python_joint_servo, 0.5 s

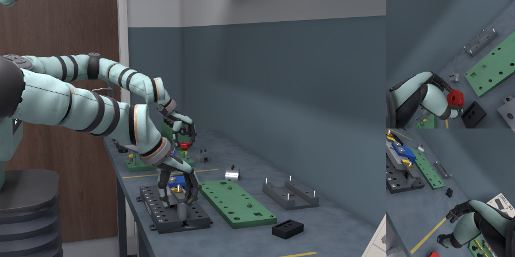R joints 58 98 -69 126 75 -46 56, 425 -327 155, 0 0 -100, 97 26 0, 36, tips 13 15 105, 20 63 106, 5 64 105. L joints 81 60 -81 101 74 -79 103, 558 208 149, 0 0 -100, -98 -19 0, 21, tips 12 -16 104, 13 -62 105, 6 -37 55. Torso joints 310. Base. Camera 242 -1235 500, 23 95 -20, 97 -23 -1
right.servo_j([1.021, 1.704, -1.205, 2.200, 1.315, -0.807, 0.984])
right.gripper.move(0.036)
right.move_thumb(0.013, 0.015, 0.105)
right.move_index(0.020, 0.063, 0.106)
right.move_middle(0.005, 0.064, 0.105)
left.servo_j([1.405, 1.054, -1.422, 1.768, 1.300, -1.372, 1.793])
left.gripper.move(0.021)
left.move_thumb(0.012, -0.016, 0.104)
left.move_index(0.013, -0.062, 0.105)
left.move_middle(0.006, -0.037, 0.055)
torso.move(0.310)
base.move(0.000, 0.000, 0.000)

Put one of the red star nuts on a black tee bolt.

right.servo_j([1.019, 1.709, -1.205, 2.205, 1.312, -0.803, 0.985])
right.move_middle(0.005, 0.065, 0.105)
left.servo_j([1.407, 1.056, -1.423, 1.775, 1.300, -1.377, 1.799])
left.gripper.move(0.006)
left.move_thumb(0.012, -0.022, 0.103)
left.move_index(0.013, -0.057, 0.104)
base.move(-0.008, -0.007, 0.038)
